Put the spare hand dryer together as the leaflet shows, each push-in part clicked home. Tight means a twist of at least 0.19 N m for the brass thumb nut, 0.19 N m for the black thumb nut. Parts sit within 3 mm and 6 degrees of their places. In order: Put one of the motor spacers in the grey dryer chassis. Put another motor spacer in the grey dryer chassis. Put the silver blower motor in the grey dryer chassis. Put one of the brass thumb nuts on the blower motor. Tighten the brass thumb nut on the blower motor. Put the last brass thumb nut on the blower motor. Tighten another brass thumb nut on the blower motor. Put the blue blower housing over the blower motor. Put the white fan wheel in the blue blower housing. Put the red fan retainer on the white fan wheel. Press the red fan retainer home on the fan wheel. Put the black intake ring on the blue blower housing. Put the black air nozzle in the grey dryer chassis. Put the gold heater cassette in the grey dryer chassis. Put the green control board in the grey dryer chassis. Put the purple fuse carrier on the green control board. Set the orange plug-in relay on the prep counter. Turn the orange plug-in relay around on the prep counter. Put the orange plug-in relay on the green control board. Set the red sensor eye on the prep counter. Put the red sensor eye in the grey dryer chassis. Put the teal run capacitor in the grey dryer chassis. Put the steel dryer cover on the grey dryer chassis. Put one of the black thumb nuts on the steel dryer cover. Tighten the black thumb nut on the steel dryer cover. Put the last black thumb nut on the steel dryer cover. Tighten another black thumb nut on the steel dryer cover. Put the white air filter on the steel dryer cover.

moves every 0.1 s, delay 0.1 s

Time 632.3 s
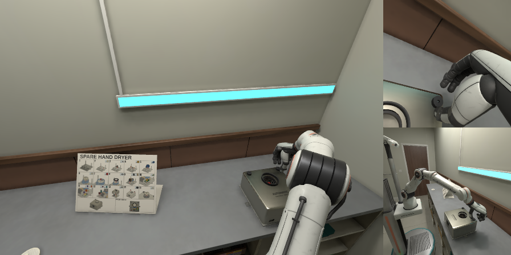C528 R629658430501600504512496599045t520530677i534596678m509596678r486557594l469555585e569567315

R491499499t505508499
R492498500t505509499
Rt505511499
Rt503511499
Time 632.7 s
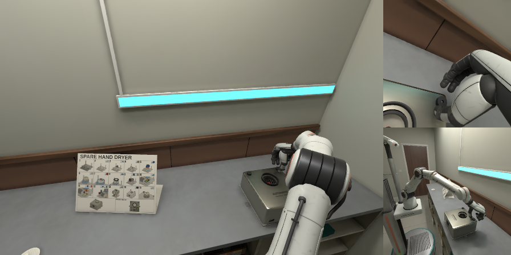C528 R627659430501600503512497599043t522532677i534596678m509596678r486557594l469555585e568566315

Rt503512499
Rt503513498
R495498502t503514498
R492498504t503514497
R491498506t503515497
R492498507t503516497
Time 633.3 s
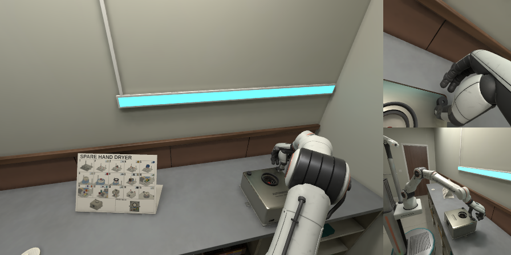C528 R626659430500600503512497599043t521532678i534596678m509596678r486557594l469555585e568566315

R494498508t503517497
R495498509t503518496
R496498510t502519496
R500498508t498512497
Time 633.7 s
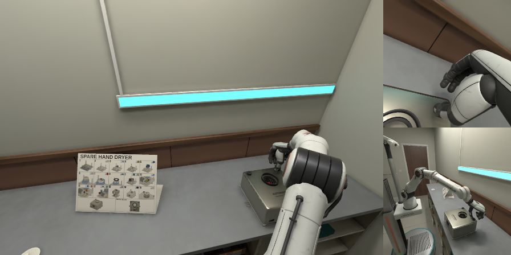C528 R623659433500600503513497599036t526539676i534596678m509596678r486557594l469555585e567566316

R501499506t497498501
R501499505t497489503
R502499505t497488503
R504498504t498490502
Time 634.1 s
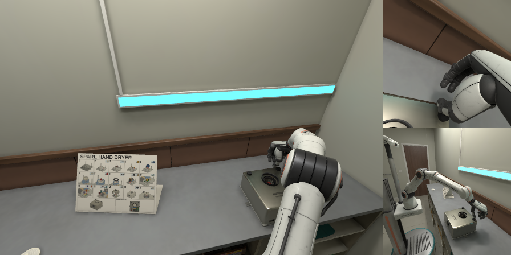C528 R624659436500600503513497599028t523546675i534596678m509596678r486557594l469555585e568568318

R506499502t497491501
R507499501
R508498499t495493500
R509498498t494493500
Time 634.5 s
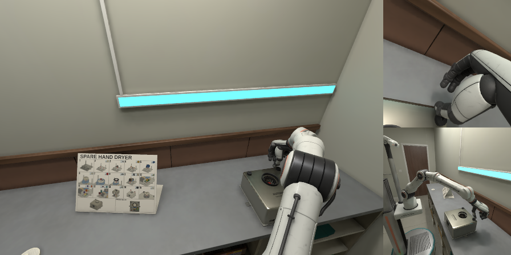C528 R626658438500600503513497599036t525539677i534596678m509596678r486557594l469555585e570571320

R509499496t493493501
R508500495t492492501
R508501493t492490501
R507501492t493489501
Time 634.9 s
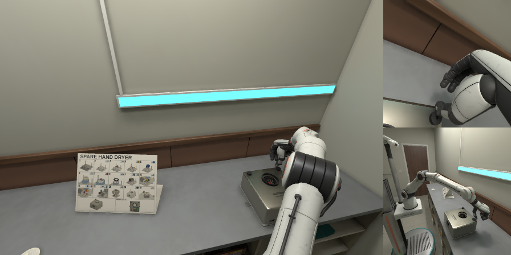C528 R628658438500600504513496599034t523541676i534596678m509596678r486557594l469555585e571572320

R506501490t493488502
R505500489t493485502
R504500487t492482503
R503500487t491479503
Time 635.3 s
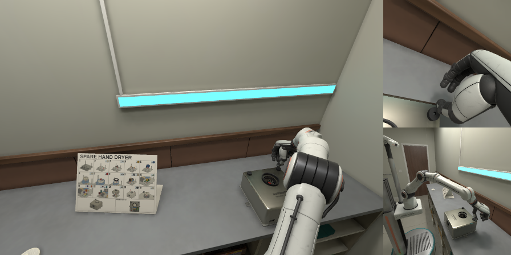C528 R630658436500600504513496599029t523546675i534596678m509596678r486557594l469555585e571572319

R502500486t490475503
R501500485t490470504
R500500485t489465504
R498499485t489460505
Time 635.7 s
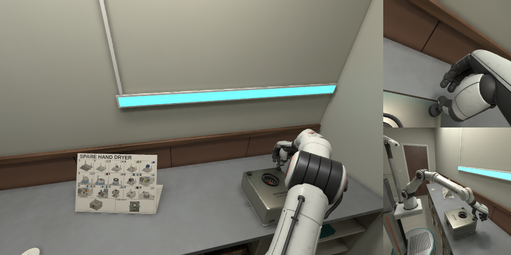C528 R630658434500600505514495599021t524554673i534596678m509596678r486557594l469555585e570569316

R496499485t489454505
R495499485t490449505
R494498485t492444505
R494498486t495442505
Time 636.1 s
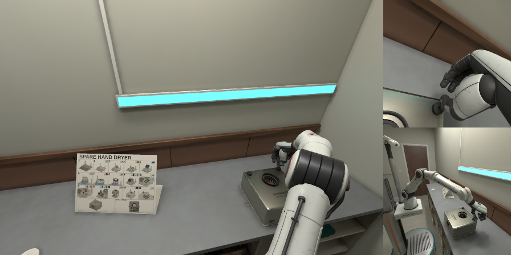C529 R628658432501600505513495599016t518559671i534596678m509596678r486557594l469555585e568567314

Rt498441505
R497498485t501440506
Rt503439506
Rt505439506
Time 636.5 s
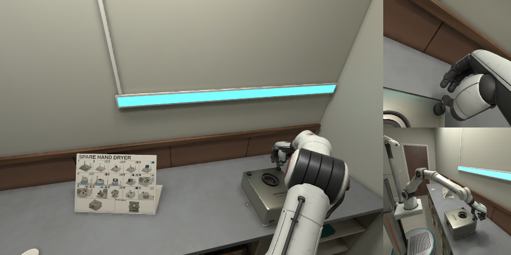C529 R627659432501600506512494599015t517559671i534596678m509596678r486557594l469555585e568566313

Rt505465508i500496500m500497500
R496499481t504478506i500495500m500495500
R495499478t504481506m500495500
R495498480t503473508
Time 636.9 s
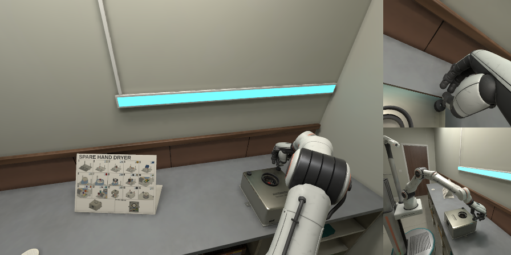C529 R627659430501600505512495599002t519569668i534592678m509593678r486557594l469555585e568566313

R496497483t502462511
R498505489t500460510
R499510496t500468506
Rt499498500
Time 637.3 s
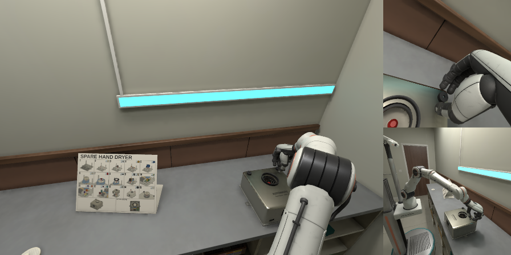C528 R626659427500600504513496599036t522533678i534591678m509591678r486557594l469555585e567563312

Rt499509499
Rt499513498
R498500499t499511498
Rt500506499
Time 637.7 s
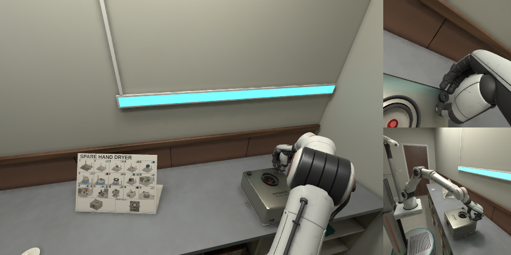C528 R626659426500600503513497599029t521540677i534591678m509591678r486557594l469555585e567564312

hold
Rt500501500
hold
hold
Rt501500500
hold
hold
R498499499t500499500
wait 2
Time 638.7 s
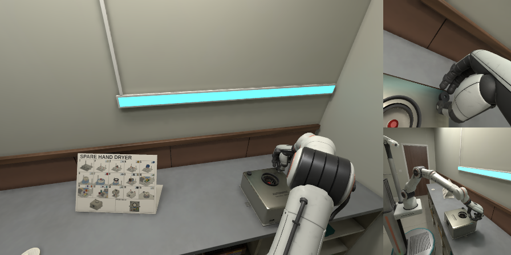C528 R626659426500600503513497599026t521543677i534591678m509591678r486557594l469555585e567563312

Ri500499500
Rt500505500i500495500m500495500
Ri500495500
Rt500505500i500494500m500495500
Rt500499500i500494500m500499500
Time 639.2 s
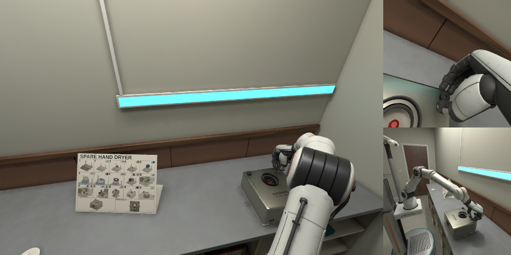C528 R626659426500600503513497599021t521544677i534587678m509587678r486557594l469555585e567563312

Ri500494500
Ri500494500
Rt500503499i500499499m500499499
Rt502520494i498492496m500491496r500500497l501501498
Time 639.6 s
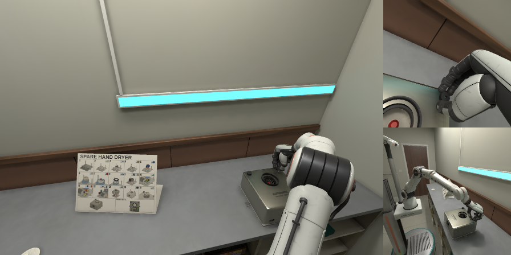C528 R626659427500600503513497599018t521543677i534580679m509587678r486557594l469555585e567563312

Rt504534488i497486494m499484493r500500496l501501496
Rt504538485i496483493m499482492r500500496
Rt504539484i496482493m499481491r500500496l501501496
Rt505542482i496481492m499480490r500500496l501501497
